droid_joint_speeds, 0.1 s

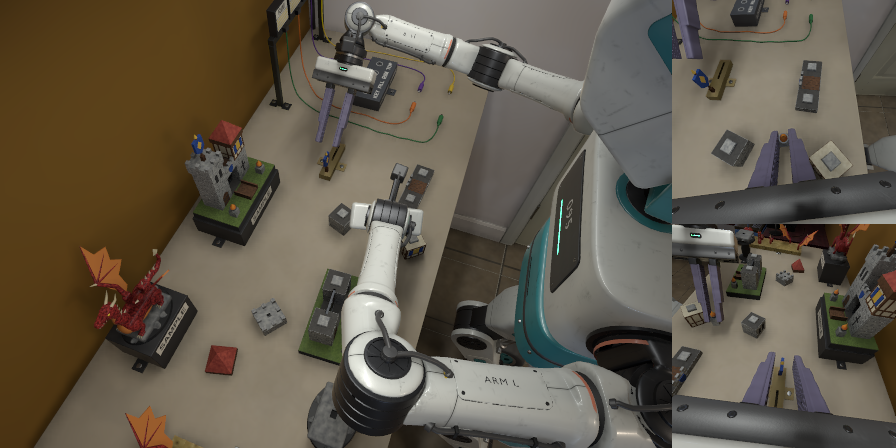R joints 67 38 -43 55 -79 94 -76, 591 -226 950, 3 72 -70, 100 -4 1, 29. L joints 102 18 -114 105 -87 33 7, 422 -101 892, 10 -56 -82, -98 -18 0, 15. Torso joints 336. Base. Camera 349 447 1715, 17 -51 -84, -95 -31 0

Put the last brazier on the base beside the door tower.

[0.03, -0.01, 0.00, 0.00, 0.00, 0.02, 0.03, 0.77, 0.28, 0.65, 0.10, 0.46, 0.42, 0.21, -0.49, 1.00, -0.016, 0.000, 0.000, 0.00]
